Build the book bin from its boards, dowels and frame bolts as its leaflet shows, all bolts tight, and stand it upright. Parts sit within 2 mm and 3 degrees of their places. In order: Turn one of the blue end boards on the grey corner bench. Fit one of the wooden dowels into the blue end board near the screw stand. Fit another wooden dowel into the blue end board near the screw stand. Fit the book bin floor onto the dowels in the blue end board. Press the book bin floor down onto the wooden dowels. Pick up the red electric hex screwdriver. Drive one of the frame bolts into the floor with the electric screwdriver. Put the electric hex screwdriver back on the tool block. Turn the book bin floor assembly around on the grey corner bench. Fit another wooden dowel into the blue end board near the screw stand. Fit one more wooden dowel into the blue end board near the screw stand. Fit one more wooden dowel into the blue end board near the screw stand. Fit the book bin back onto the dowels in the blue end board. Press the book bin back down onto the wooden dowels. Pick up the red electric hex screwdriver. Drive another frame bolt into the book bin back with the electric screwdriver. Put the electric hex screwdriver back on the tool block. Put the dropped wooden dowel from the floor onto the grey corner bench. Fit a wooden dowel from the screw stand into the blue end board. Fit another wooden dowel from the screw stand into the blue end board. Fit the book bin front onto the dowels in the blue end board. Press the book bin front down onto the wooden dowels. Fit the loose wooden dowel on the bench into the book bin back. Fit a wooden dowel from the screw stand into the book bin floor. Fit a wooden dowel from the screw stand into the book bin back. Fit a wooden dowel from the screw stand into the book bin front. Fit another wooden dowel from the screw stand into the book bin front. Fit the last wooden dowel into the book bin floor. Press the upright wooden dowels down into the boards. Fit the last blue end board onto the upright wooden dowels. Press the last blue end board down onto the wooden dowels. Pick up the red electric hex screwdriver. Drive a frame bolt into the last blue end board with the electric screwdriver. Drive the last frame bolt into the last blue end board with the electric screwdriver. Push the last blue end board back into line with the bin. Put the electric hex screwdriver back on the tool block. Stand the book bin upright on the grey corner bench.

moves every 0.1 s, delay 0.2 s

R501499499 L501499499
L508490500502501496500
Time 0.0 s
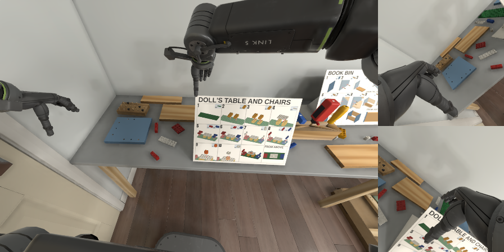C547 R508563357500600500512500599081t513490603i518589604m503590605r489590602l476588586e569510291 L408572323500600500488500401081t513510603i518411604m503410605r489410602l476412586e374560239

L518477503505503489500
L527465505507504483500
L531460505508506480500
L533458506508507480500
L534457506509509481500
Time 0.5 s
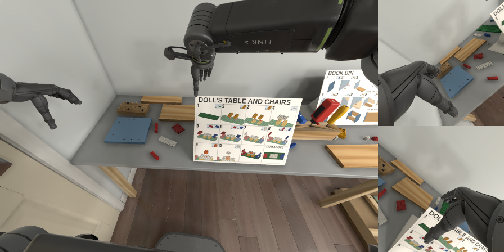C547 R508563357500600500512500599081t513490603i518589604m503590605r489590602l476588586e569510291 L414564325513599505485507401081t513510603i518411604m503410605r489410602l476412586e374559241

L535455507509511482500
L537454507510514484500
L539453507510515487500
L540452507511516490500
L541451508511515494500
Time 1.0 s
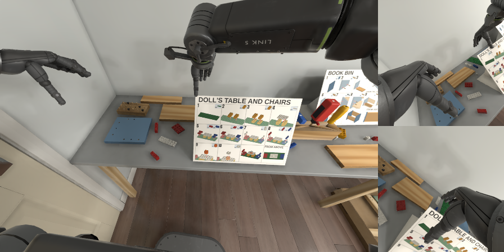C547 R508563357500600500512500599081t513490603i518589604m503590605r489590602l476588586e569510291 L430545328540591513474525407081t513510603i518411604m503410605r489410602l476412586e374555248

L542450508512515498500
L542450508512513502500
L543450507513510505500
L544450507514506508500
L545449507514502510500
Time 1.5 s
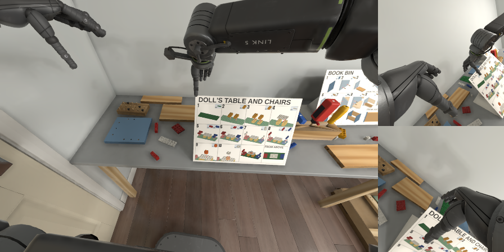C547 R508563357500600500512500599081t513490603i518589604m503590605r489590602l476588586e569510291 L447524333548586517456541420081t513510603i518411604m503410605r489410602l476412586e377543261

L545449506515498511500
L545449506515495512500
L536460504513495509500
L521477501508496506500
L508491500504498502500
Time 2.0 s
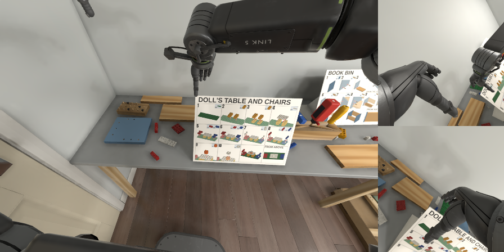C547 R508563357500600500512500599081t513490603i518589604m503590605r489590602l476588586e569510291 L464504336535588533448547429081t513510603i518411604m503410605r489410602l476412586e387523273

hold
L500499499
hold
hold
hold
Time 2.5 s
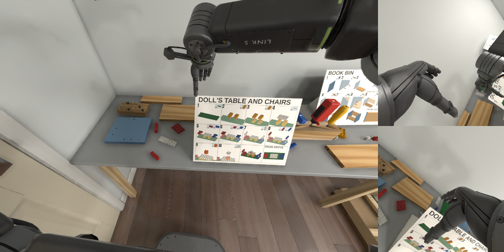C547 R508563357500600500512500599081t513490603i518589604m503590605r489590602l476588586e569510291 L469498337530587540448550430081t513510603i518411604m503410605r489410602l476412586e391517274

L503499497
hold
hold
hold
Lt500491501i500501500m500510500r500507500l500507504
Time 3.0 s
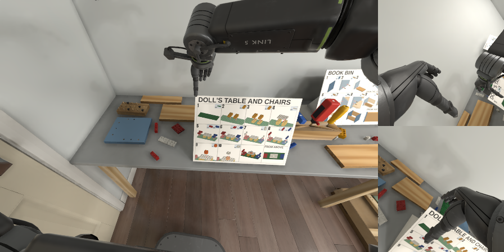C547 R508563357500600500512500599081t513490603i518589604m503590605r489590602l476588586e569510291 L469498337530587540448550430081t513510603i518411604m503410605r489410602l476412586e391517274

Lt500489501m500518501r500516503l499511505
L501499498t500490501i500502500m499516501r498518502l496516506
Li500505501m499517498r497518501l497516505
Li500506501m500517497r499518499l498516503
Li500506501m501517496r501517498l501516501
Li500505500m501516494r502517496l503515500
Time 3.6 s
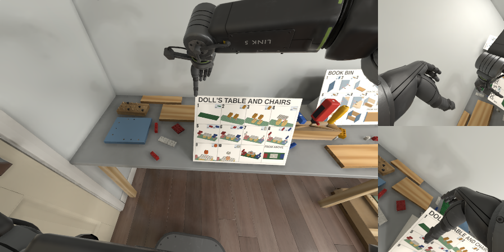C547 R508563357500600500512500599081t513490603i518589604m503590605r489590602l476588586e569510291 L469498337530587540448550430063t513499605i518415605m503432605r487431604l473430593e391517274

Li500504500m501515493r502516495l505514498
Li500503500m501514492r502515493l505514497
Lm501513491r502514492l505513496
Lm500512490r502514491l505513495
Lm501511489r502512490l505512493
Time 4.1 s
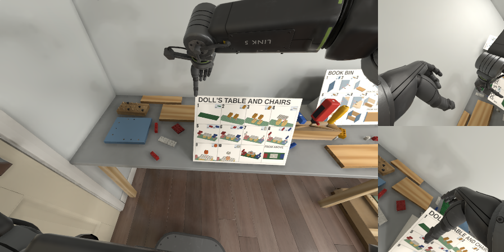C547 R508563357500600500512500599081t513490603i518589604m503590605r489590602l476588586e569510291 L469498337530587540448550430047t513499605i518422605m504456595r490457597l478454592e391517274

Lm501510489r502511489l505511493
Rt511504501i500498500m500493500r500494500l500496502 Lm500508488r501510489l504508493
Rt521516500i500495501m500482501r500487502l499489505 Lm500506489r501508489l503506494
Rt520525501i501482504m500482501r499482502l497484506 Lm500503492r500505491l502504495
Rt513539498i502482503m499488502r498482501l497484505 Lm500500493r500502493l502503495
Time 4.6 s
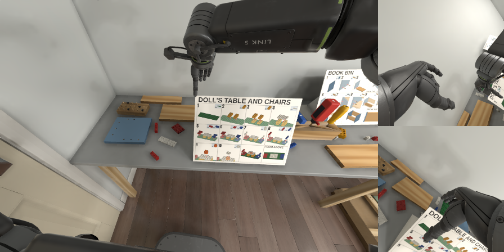C547 R508563357500600500512500599081t518491604i518587605m503586605r490587602l476586587e569510291 L469498337530587540448550430039t513499605i518422605m505472578r493475582l484471582e391517274

Rt506541493i501482502m499489502r499483500l498484503 Lm500499495r500501494l502501496
Rt502540486i500482500m500489501r500485499l500484501 Lm500499495r500500494l502501496
Rt500533483i499483499m500487500r501487499l502485500 Lm500498495r500500494l502501496
Rt500521486i499484498m501487499r501488499l504486499 Lm500498495r500499495l502501495
Ri499489498m500487498r501490499l505486497 Lr500499495l502500495
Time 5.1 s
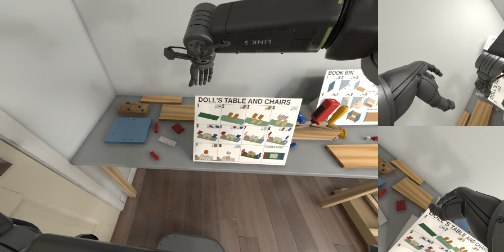C547 R508563357500600500512500599005t536545596i519562608m503564608r488560604l473560593e569510291 L469498337530587540448550430039t513499605i518422605m505473568r493478570l484475575e391517274

Rt501504496i499494498m500490498l506487496 Lr500498495l502500496
Rm500494498l506487495 Lr500498495l502500495
Rl505488494 Lr499498496l502500495
Rt501500499l504488493 Lr499498496l502500495
Rl504490492 Lr499498496l501500495
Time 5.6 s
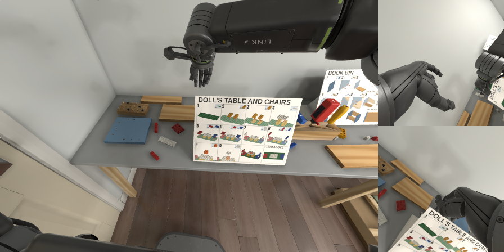C547 R508563357500600500512500599000t536560585i517548605m503548605r489549602l481539588e569510291 L469498337530587540448550430040t513499605i518422605m505471564r493476562l485476568e391517274

Rl503493493 Lr500498496l501500495
Rl502496495 Ll501499495
R501499498l501498495 Lr500499499l501499496
R502499497l501498496 Ll501499496
Rl500499496 Ll501498496
Rt501500500l500499496 Ll501498496
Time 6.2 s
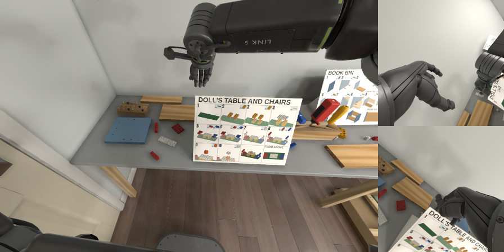C547 R508563357500600500512500599000t537560584i517548605m503548605r489549602l486526577e569510291 L469498337530587540448550430040t513499605i518422605m505471564r493473556l485475560e391517274

Rl500499496 Ll500498496
Rl500499496 Ll500498496
Rl500499495 Ll500498496
Ll500498497 B500500502
Rl500500496 B501499509
Rl500500496 B502498519
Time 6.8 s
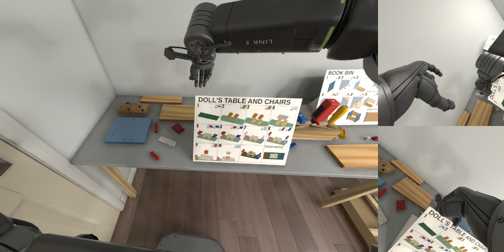C547 R508563356500600500512500599000t538560584i517548605m503548605r489549602l486524568e569510291 L469498337530587540448550430040t513499605i518422605m505471564r493472556l484472552e391517274

Rt501500500l500500496 B503497529
Rl500501496 B504496539
Rl500501496 B505495548
Rl500501496 B506494555
Rt504501498l499501496 B507493562
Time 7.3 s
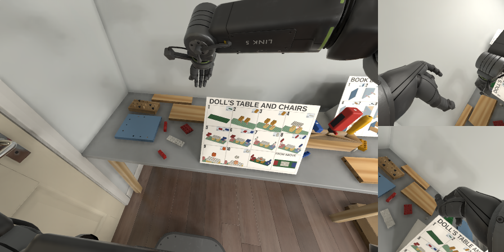C547 R508563356500600500512500599000t539560584i517548605m503548605r489549602l487525562e570510289 L469498337530587540448550430040t513499605i518422605m505471564r493472556l483471551e392517276

Rt511502493l499501496 B508493568
Rt513504490l499501497 B508493573
Rt513504488l499501497 B509493576
Rt510505488l499502497 B509492579
Rt508505489l499502497 B509492580
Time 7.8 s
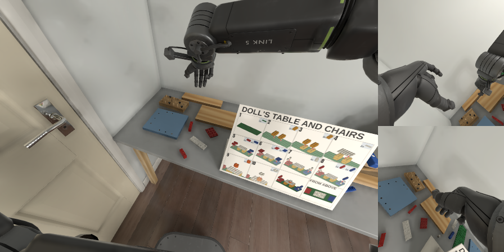C547 R508563356500600500512500599000t551563577i517548605m503548605r489549602l486526556e571510288 L469498337530587540448550430040t513499605i518422605m505471564r493472556l483471551e392517277

Rt505505490l499502497 B509492580
Rt503504491l499501497 B509492578
Rt502503493 B508492575
B508493571
B507494565
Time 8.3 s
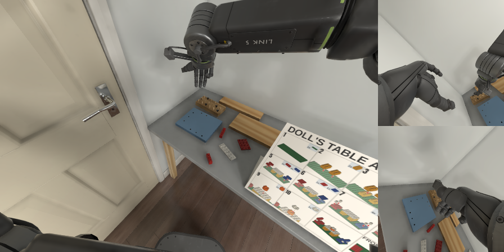C547 R508563356500600500512500599000t561571561i517548605m503548605r489549602l484529551e571510288 L469498337530587540448550430040t513499605i518422605m505471564r493472556l483471551e392517277

Rt500501499 B506494559
B506494551
B505495543
B504497534
B502498525
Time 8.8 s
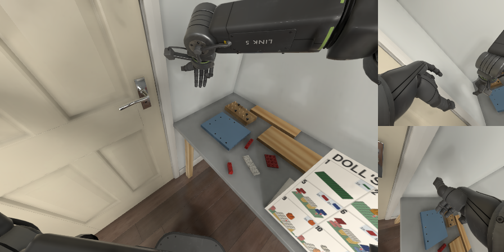C547 R508563356500600500512500599000t562572557i517548605m503548605r489549602l484529551e570510290 L469498337530587540448550430040t513499605i518422605m505471564r493472556l483471551e392517276

B501498514
hold
hold
hold
hold
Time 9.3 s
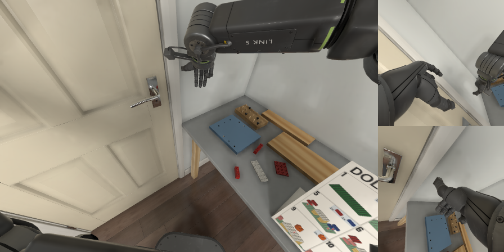C547 R508563356500600500512500599000t562572557i517548605m503548605r489549602l484529551e569510291 L469498337530587540448550430040t513499605i518422605m505471564r493472556l483471551e391517274

hold
hold
hold
hold
B499501500
B495506500
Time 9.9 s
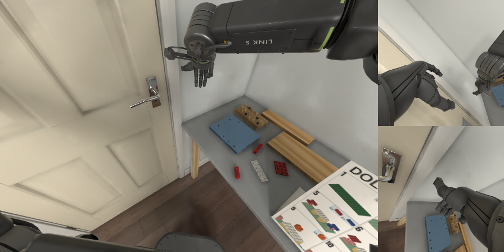C547 R508563356500600500512500599000t562572557i517548605m503548605r489549602l484529551e569510291 L469498337530587540448550430040t513499605i518422605m505471564r493472556l483471551e391517274

B489514500
B481523500
B474531500
B469537500
B464543500
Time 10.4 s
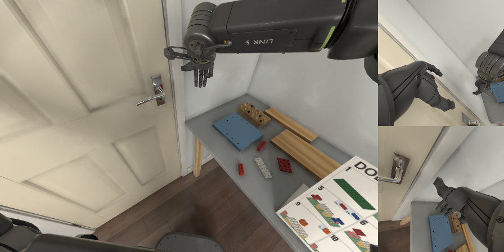C547 R508563356500600500512500599000t562572557i517548605m503548605r489549602l484529551e568510290 L469498337529587540448550430040t513499605i518422605m505471564r493472556l483471551e389516273

B461547500
B459550500
B458550500
B459549500
B461547500
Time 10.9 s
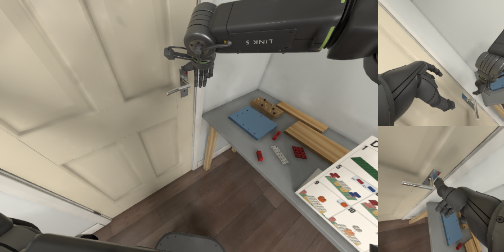C547 R508563356500600500512500599000t562572557i517548605m503548605r489549602l484529551e569510291 L469498337530587540448550430040t513499605i518422605m505471564r493472556l483471551e391517274

B464544500
B468538500
B474531500
B480524500
B487516500
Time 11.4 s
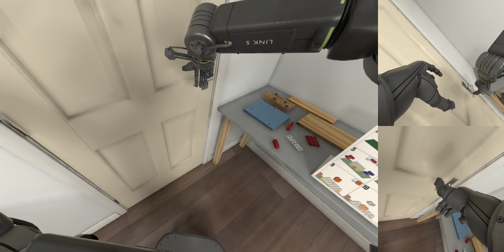C547 R509563357500600500512500599000t562572557i517548605m503548605r489549602l484529551e572510293 L469498337530587540448550430040t513499605i518422605m505471564r493472556l483471551e394516276

hold
hold
hold
hold
hold
